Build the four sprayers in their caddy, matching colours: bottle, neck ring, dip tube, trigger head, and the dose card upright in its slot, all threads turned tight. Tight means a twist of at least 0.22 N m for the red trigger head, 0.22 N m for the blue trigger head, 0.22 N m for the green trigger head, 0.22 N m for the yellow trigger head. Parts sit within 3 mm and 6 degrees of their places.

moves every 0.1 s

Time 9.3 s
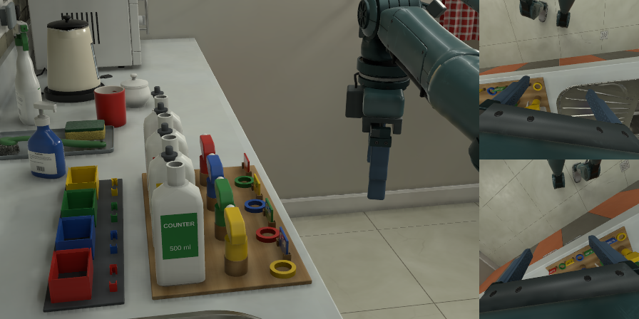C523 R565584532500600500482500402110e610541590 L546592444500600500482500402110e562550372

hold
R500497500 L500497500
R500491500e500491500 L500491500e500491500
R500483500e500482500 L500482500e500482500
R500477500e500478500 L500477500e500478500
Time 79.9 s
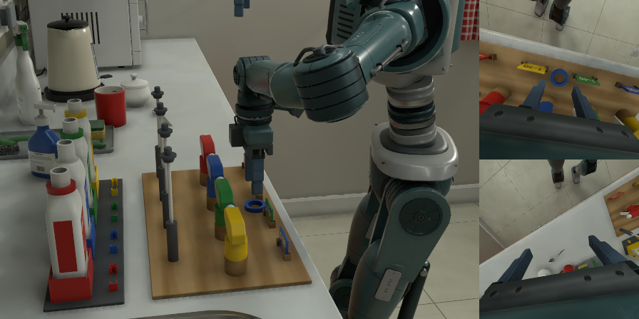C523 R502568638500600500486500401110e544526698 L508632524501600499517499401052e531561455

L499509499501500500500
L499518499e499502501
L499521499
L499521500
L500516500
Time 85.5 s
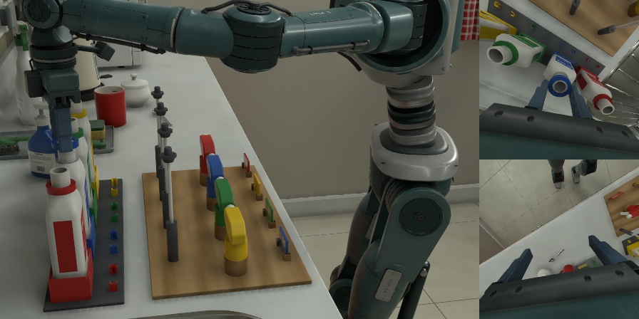C523 R502568638500600500486500401110e544526698 L430597486499600498543499410041e505550477

hold
L500501500500500499500
L500505500501500498500
L500509500
L500510500
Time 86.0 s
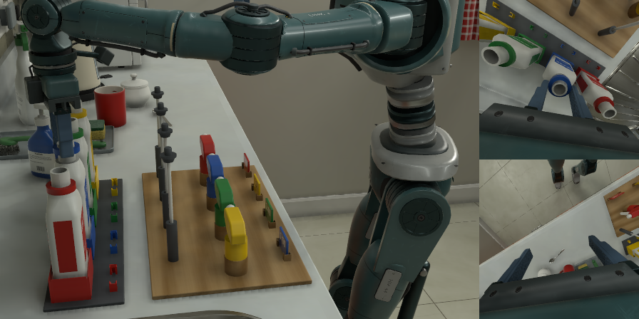C523 R502568638500600500486500401110e544526698 L431600486500600499543499410041e504551478

L500509500
L500508500
L500506500
hold
hold
hold
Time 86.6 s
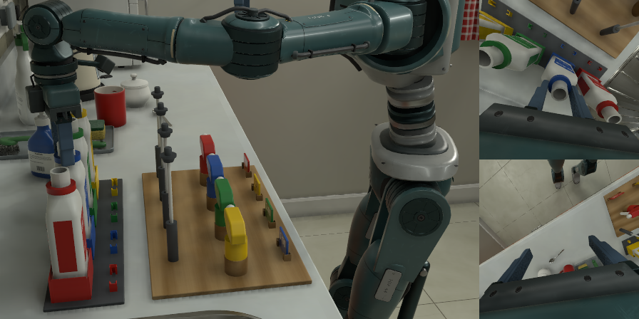C523 R502568638500600500486500401110e544526698 L431603486500600499543499410041e505553477

L500500500500500499511
hold
hold
hold
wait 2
L500487500
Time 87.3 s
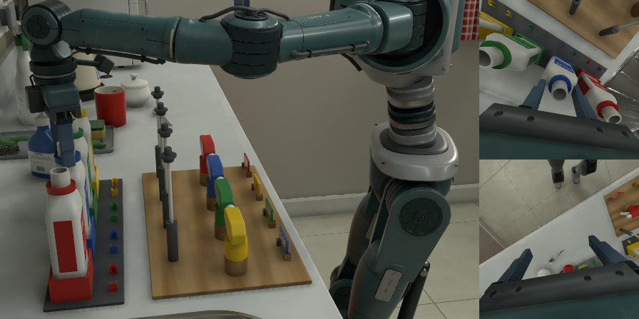C523 R502568638500600500486500401110e544526698 L431603486501600499543498410052e504553478

L500476500500500500476
L501473503500500501500
L503476508500501501500
L508479521499503502500
L513482535498505504500
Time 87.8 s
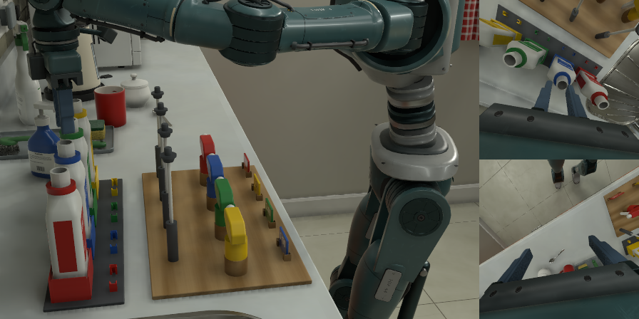C523 R502568638500600500486500401110e544526698 L432590491499600498542499409028e505548477

L516488544498507506500
L518495549497509507500e507498492
L519500552497510508500e502498497
L520502553498510508500
L520503553499510508500
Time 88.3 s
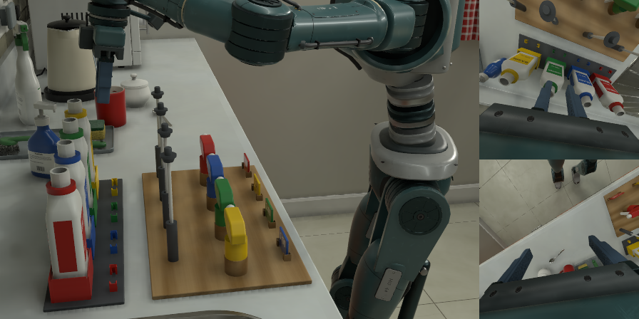C523 R502568638500600500486500401110e544526698 L442587518484599494526499403028e507547474

L519503554499510509500
L519502554499510508500
L520502553499509507500
L520503553499508506500
L519503550500506505500
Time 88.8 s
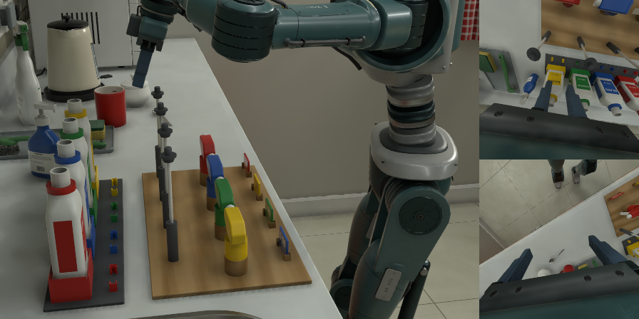C523 R502568638500600500486500401110e544526698 L453588548468595496508499400028e501547483

L516502540
L512501528
L506501515
hold
L500500500
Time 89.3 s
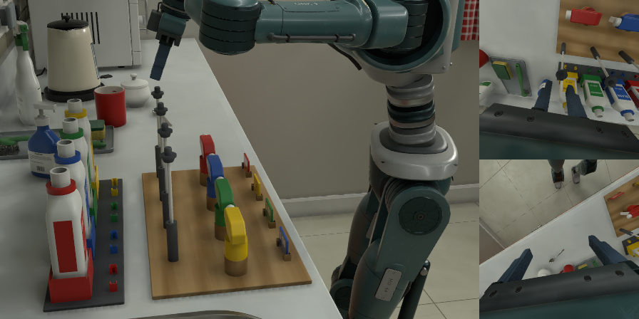C523 R502568638500600500486500401110e544526698 L458589561466594497506499400028e497547491

hold
L500501500
L501505499500501500500
L502511498
L502514499
L501513500
